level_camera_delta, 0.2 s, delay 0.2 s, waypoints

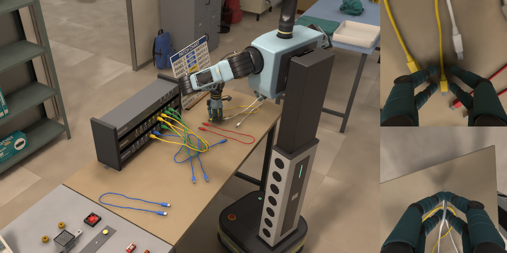R 418 1161 1881, 0 100 0, 65 0 -76, 0, tips 19 -3 131, 19 8 132, -19 5 131, -19 -4 131. L 139 1203 1735, -1 100 0, 29 0 -96, 21, tips 19 18 131, 19 -18 131, -19 -19 131, -19 19 131. Base. Camera 1219, 0 59 81, 100 0 0

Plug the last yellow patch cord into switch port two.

R500500500500499500500t500532475i500455460m500459461r500541461 L508500505500491500501t500500500i500498500m500499500r500501500 B500500500
